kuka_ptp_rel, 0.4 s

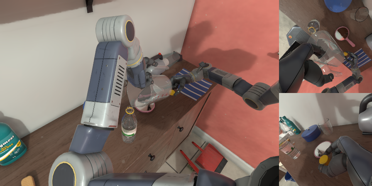R joints 60 40 -57 45 106 -82 -31, 494 -260 84, -24 88 -42, 96 26 0, 14, tips 15 25 125, 15 64 125, 7 45 62, -10 43 56, -22 41 51. L joints 21 69 -51 89 84 -101 145, 472 -26 348, -8 -92 -38, -3 -38 93, 42, tips 16 -19 124, 24 -75 125, 7 -75 126, -10 -43 56, -22 -42 50. Torso joints 649. Camera 192 341 696, 47 -53 -70, -70 -71 7

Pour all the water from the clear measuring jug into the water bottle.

R: GRIP(0.5)
L: PTP_REL {A1 1.00, A2 -1.06, A3 0.75, A4 0.23, A5 0.58, A6 0.40, A7 -1.10}
L: GRIP(26.8)
